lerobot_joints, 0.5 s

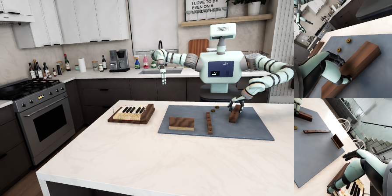R joints 135 119 -118 122 116 -70 33, 408 -392 1121, 0 0 -100, 97 25 0, 81, tips 13 -10 103, 20 89 104, 5 90 105. L joints 80 48 -72 85 139 -77 -42, 489 75 954, 0 1 -100, 29 96 1, 31, tips 13 -18 104, 20 -62 105, 5 -62 105. Torso joints 261. Base. Camera 1666 -108 1450, -90 -30 -33, -29 95 -8
{"right_j1.pos": 134.8, "right_j2.pos": 119.3, "right_j3.pos": -117.7, "right_j4.pos": 122.1, "right_j5.pos": 115.9, "right_j6.pos": -69.9, "right_j7.pos": 32.7, "right_grip.pos": 100, "right_thumb_x.pos": 12.7, "right_thumb_y.pos": -10.3, "right_thumb_z.pos": 103.3, "right_index_x.pos": 19.9, "right_index_y.pos": 88.9, "right_index_z.pos": 104.4, "right_middle_x.pos": 5.3, "right_middle_y.pos": 89.8, "right_middle_z.pos": 105.2, "left_j1.pos": 79.6, "left_j2.pos": 47.9, "left_j3.pos": -71.7, "left_j4.pos": 84.7, "left_j5.pos": 139.4, "left_j6.pos": -76.7, "left_j7.pos": -41.6, "left_grip.pos": 39, "left_thumb_x.pos": 12.7, "left_thumb_y.pos": -18.2, "left_thumb_z.pos": 104.5, "left_index_x.pos": 19.9, "left_index_y.pos": -61.8, "left_index_z.pos": 105.2, "left_middle_x.pos": 5.3, "left_middle_y.pos": -61.9, "left_middle_z.pos": 105.2, "t1.pos": 261.2, "forward.pos": 0.0, "left.pos": 0.0, "turn_left.pos": 0.0}

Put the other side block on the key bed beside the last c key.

{"right_j1.pos": 134.7, "right_j2.pos": 119.4, "right_j3.pos": -117.7, "right_j4.pos": 122.2, "right_j5.pos": 115.9, "right_j6.pos": -69.9, "right_j7.pos": 32.7, "right_grip.pos": 100, "right_thumb_x.pos": 12.4, "right_thumb_y.pos": -10.4, "right_thumb_z.pos": 102.7, "right_index_x.pos": 20.0, "right_index_y.pos": 89.0, "right_index_z.pos": 104.4, "right_middle_x.pos": 5.7, "right_middle_y.pos": 90.0, "right_middle_z.pos": 105.0, "left_j1.pos": 82.6, "left_j2.pos": 49.5, "left_j3.pos": -72.1, "left_j4.pos": 85.9, "left_j5.pos": 142.1, "left_j6.pos": -77.9, "left_j7.pos": -39.9, "left_grip.pos": 20, "left_thumb_x.pos": 13.8, "left_thumb_y.pos": -33.6, "left_thumb_z.pos": 100.7, "left_index_x.pos": 19.2, "left_index_y.pos": -52.8, "left_index_z.pos": 103.4, "left_middle_x.pos": 4.7, "left_middle_y.pos": -53.9, "left_middle_z.pos": 103.2, "t1.pos": 261.6, "forward.pos": 0.0, "left.pos": 0.0, "turn_left.pos": 0.0}
